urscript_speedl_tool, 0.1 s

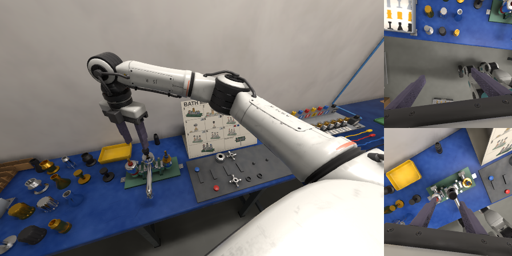R -204 347 329, -1 100 0, 94 1 -34, 64. L -436 257 -48, 0 100 0, 87 0 50, 128. Base. Head -30 40. Camera 569, 0 64 77, 100 0 0

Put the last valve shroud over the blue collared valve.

speedl(in_tool([0.131, 0.192, 0.038, 0.02, -0.04, 0.10]), a=5) # right
rq_move(127) # right
speedl(in_tool([0.000, 0.000, 0.000, 0.00, 0.00, 0.00]), a=5) # left
rq_move(0) # left
set_base([0.000, 0.000, 0.00])
set_head([0.00, 0.00])
